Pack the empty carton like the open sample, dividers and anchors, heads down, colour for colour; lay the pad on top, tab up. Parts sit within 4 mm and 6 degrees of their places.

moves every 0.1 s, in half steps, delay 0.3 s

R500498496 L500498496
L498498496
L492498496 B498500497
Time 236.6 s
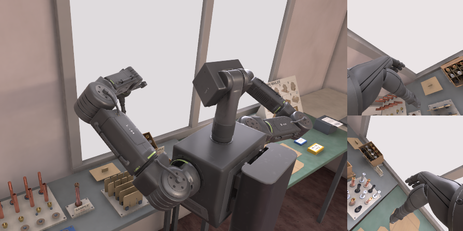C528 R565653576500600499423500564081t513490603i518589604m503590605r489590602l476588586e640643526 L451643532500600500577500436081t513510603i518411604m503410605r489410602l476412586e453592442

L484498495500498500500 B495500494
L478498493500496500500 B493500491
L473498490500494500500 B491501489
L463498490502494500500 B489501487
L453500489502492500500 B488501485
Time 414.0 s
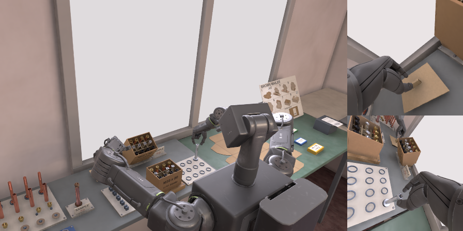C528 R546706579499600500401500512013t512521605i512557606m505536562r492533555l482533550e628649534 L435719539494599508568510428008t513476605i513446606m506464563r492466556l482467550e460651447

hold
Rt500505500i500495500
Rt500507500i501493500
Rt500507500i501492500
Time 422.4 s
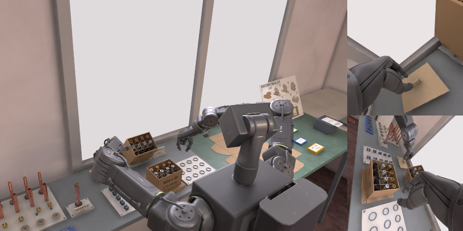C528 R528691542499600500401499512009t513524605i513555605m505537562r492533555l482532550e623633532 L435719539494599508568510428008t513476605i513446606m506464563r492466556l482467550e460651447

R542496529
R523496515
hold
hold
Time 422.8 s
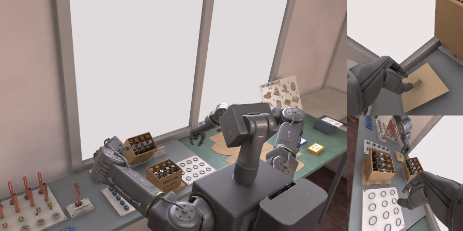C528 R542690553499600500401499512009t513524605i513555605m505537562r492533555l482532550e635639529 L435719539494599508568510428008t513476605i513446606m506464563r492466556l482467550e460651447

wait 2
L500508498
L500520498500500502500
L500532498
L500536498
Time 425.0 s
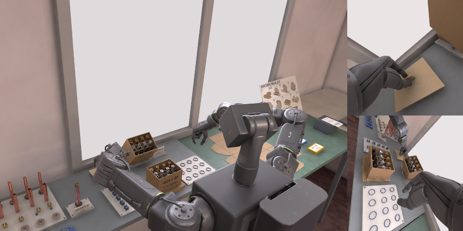C528 R544689554500600500401500512009t513524605i513555605m505537562r492533555l482532550e637640528 L435726540493599507568510428000t513469605i513454606m506464563r492466556l482467550e462656449

L500428496
L502398496m500500497r500500498l500500498e493442486
L504378492e493430484
L513376487e493428480
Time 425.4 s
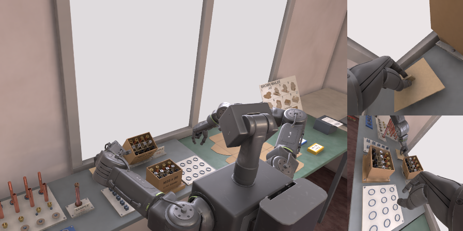C528 R544690554500600500401500512009t513524605i513555605m505537562r492533555l482532550e637640528 L435723540493599508568511428000t513469605i514454606m506463559r492466553l482467547e461655449

L532392474498502498500m500499499r500499498l500499499e490430469
L553416461498502496500e488434461
L578448445
L598474432498500496500
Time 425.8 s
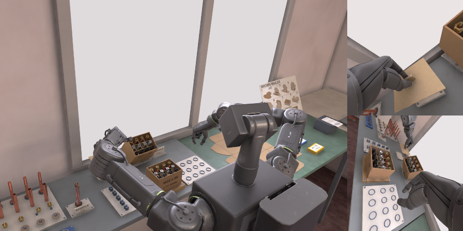C528 R544690554500600500401500512009t513524605i513555605m505537562r492533555l482532550e637640528 L436704539492599508568511428000t512469605i514455606m506463557r492466551l482467546e460644445

L614490431498500494500
L624498440e501466480
L631500456498500494500e514470503
L636500472498500494500e527474524
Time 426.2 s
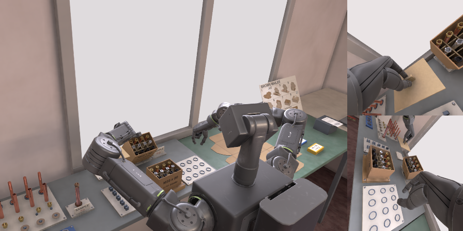C528 R544689554500600500401500512009t513524605i513555605m505537562r492533555l482532550e637640528 L449696530494600507568509427000t512469605i514455606m506463556r492465550l482466545e457634438

L639500489498500494500e538480540
L638502501498500494500e547488553
L638504507e552494559
L634504508498502494500e556498562
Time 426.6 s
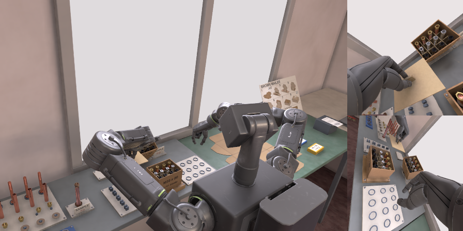C528 R544689554500600500401500512009t513524605i513555605m505537562r492533555l482532550e637640528 L471695524497600507568507427000t512469605i514455606m506463556r492465550l482466545e458628436

L618506505e553500555
L598508500e545502545
L572510496500500496500e536504534
L548510495
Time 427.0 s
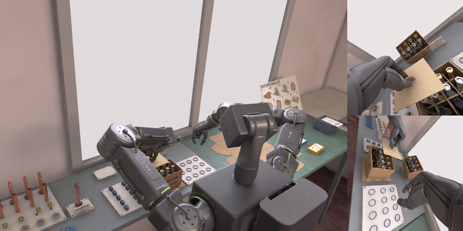C528 R544690554500600500401500512009t513524605i513555605m505537562r492533555l482532550e637640528 L493696525500600506568505427000t512469605i514455606m506463556r492465550l482466545e467626446

L528508496
L514504495
hold
Lt502491498i501506498
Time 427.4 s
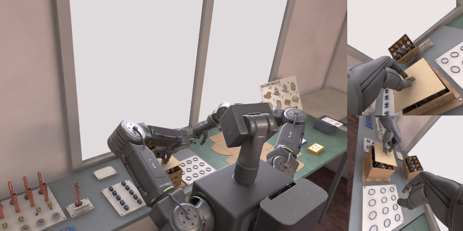C528 R544690554500600500401500512009t513524605i513555605m505537562r492533555l482532550e637640528 L505698525501600506568504427000t512469605i514455606m506463556r492465550l482466545e473626452

hold
hold
hold
L498508498496500496500
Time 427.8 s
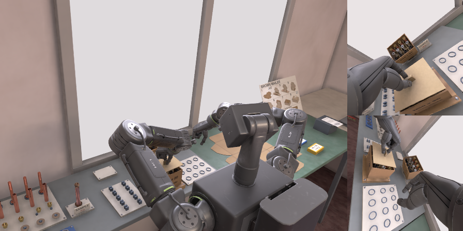C528 R544689554500600500401500512009t513524605i513555605m505537562r492533555l482532550e637640528 L507698525502600506568503427000t513470605i514456606m506463556r492465550l482466545e474626453

L498518500493498490500
L498524500493498490500
L496524500495498490500
L494518498496500494500
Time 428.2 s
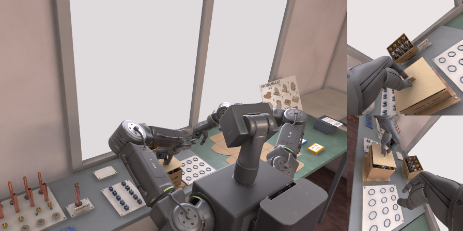C528 R544689554500600500401500512009t513524605i513555605m505537562r492533555l482532550e637640528 L507699525503600505568502427000t513470606i514456606m506463556r492465550l482466545e474626453

L490512499
L484506499
L482502499
L486502499502500504500
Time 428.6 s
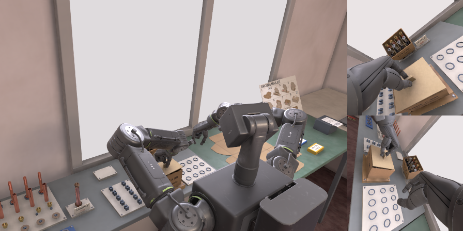C528 R544690554500600500401500512009t513524605i513555605m505537562r492533555l482532550e637640528 L506703525508600502569496428000t513470606i514456606m506463556r492465550l482466545e473630453

L494504498502500506500
L500506498501500510500
L502508498501500510500
L504508498501500510500
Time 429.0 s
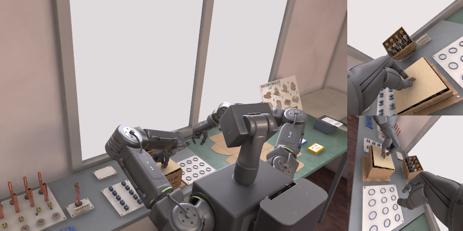C528 R544689554500600500401500512009t513524605i513555605m505537562r492533555l482532550e637640528 L504703525508600502569496427000t513471606i514457605m506463556r492465550l482466545e471631453

L504506496501500510500
hold
L502502496
hold
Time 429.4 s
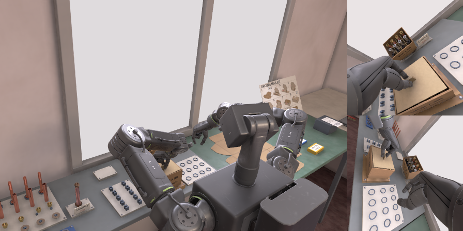C528 R544689554500600500401500512009t513524605i513555605m505537562r492533555l482532550e637640528 L504705525502600502569500427000t513471606i514457605m506463556r492465550l482466545e473631454

hold
hold
L500498498
Lt501492497i501503499
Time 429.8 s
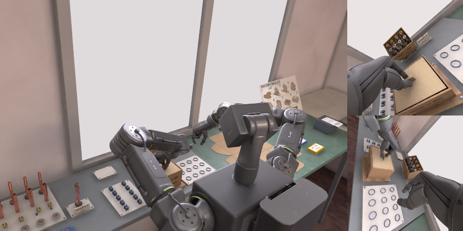C528 R544689554500600500401500512009t513524605i513555605m505537562r492533555l482532550e637640528 L505705525500600502569502427000t513470606i514456606m506463556r492465550l482466545e474631455

Lt500497499i500501500
Lt500501500i500499500
Lt500501500
Lt500502500i499498500
Lt500502500i499496501
Lt500504499i498488501m500500501r500500501l500500501
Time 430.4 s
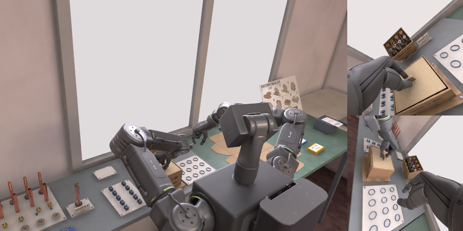C528 R544690554500600500401500512009t513524605i513555605m505537562r492533555l482532550e637640528 L505705525500600502569502427000t513471606i514456606m506463556r492465550l482466545e474631455

Lt500506499i498485500m500501503r500501503l500501502
Lt500502499i499492499m500501504r500501504l500501503
Li500498498m500500502r500501504l500501503
Lt500498500m500500502r500500502
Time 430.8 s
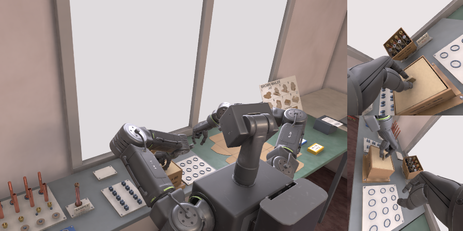C528 R544689554500600500401500512009t513524605i513555605m505537562r492533555l482532550e637640528 L505705525500600502569502427004t513475606i513453606m506462556r492465550l482466545e474631455

Lr500500502
L498496498m499500502l500500501
L498482498
L498460496t500502500i500498500m500500502e503476490
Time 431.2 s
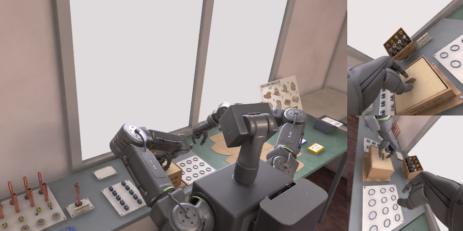C528 R544690554500600500401500512009t513524605i513555605m505537562r492533555l482532550e637640528 L505705525500600502569502427009t513476605i513446605m506463560r492466554l482467549e474631455

L493430492t500508500i500492500m500500501
L483406483t500512500i500488500
L460402465
L439412448e463440424
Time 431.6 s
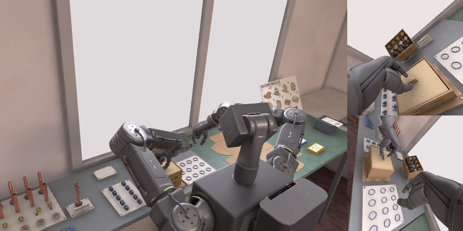C528 R544690554500600500401500512009t513524605i513555605m505537562r492533555l482532550e637640528 L504702525500600502569502427010t513477605i513444605m505463562r492466555l482467550e474629454

R498498496 L426430439e463440416
L427446441e467452420
L445464452e472472438
L460476467
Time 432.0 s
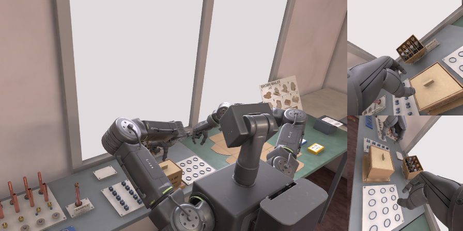C528 R544689554500600500401500512009t513524605i513555605m505537562r492533555l482532550e637640528 L498687520500600503569502427027t513488605i513433605m505463562r492466555l482467550e470621446

L479488481
L491494491
hold
hold
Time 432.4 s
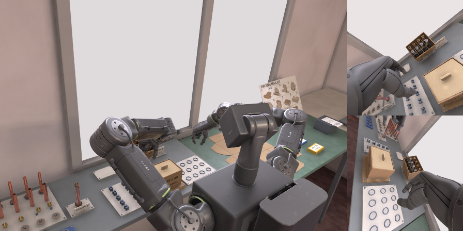C528 R544689554500600500401500512009t513524605i513555605m505537562r492533555l482532550e637640528 L489680513500600503569502427027t513488605i513433605m505463562r492466555l482467550e465614434

hold
hold
hold
hold
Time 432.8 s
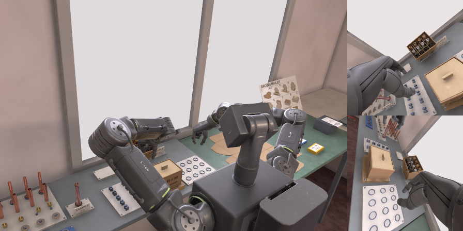C528 R544690554500600500401500512009t513524605i513555605m505537562r492533555l482532550e637640528 L488680512500600502569502427027t513488605i513433605m505463562r492466555l482467550e465614433

hold
hold
hold
hold
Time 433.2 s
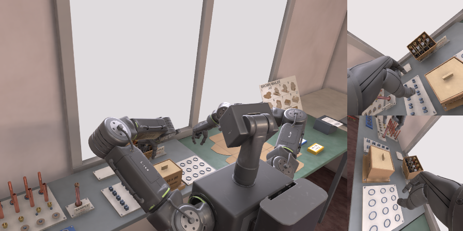C528 R544689554500600500401500512009t513524605i513555605m505537562r492533555l482532550e637640528 L488680512500600502569502427027t513488605i513433605m505463562r492466555l482467550e465614433

done
